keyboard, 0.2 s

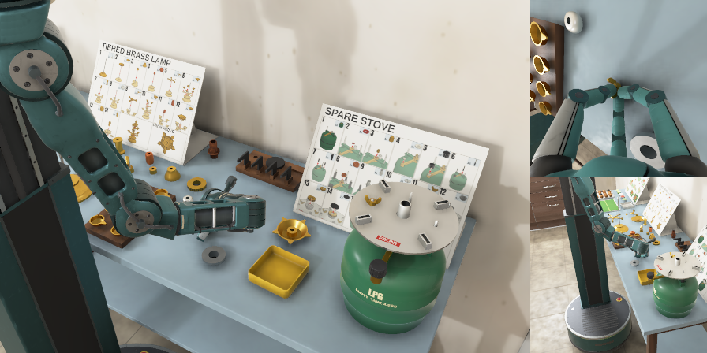R -154 910 968, -35 87 34, 60 49 -63, 6, tips 0 -13 153, 7 4 150, -11 6 153. Base. Camera 928, 0 61 80, 100 0 0

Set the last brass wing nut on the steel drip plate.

> d1 s1 z4 thumb 0 -2 -1 index 1 0 0 middle -1 1 0
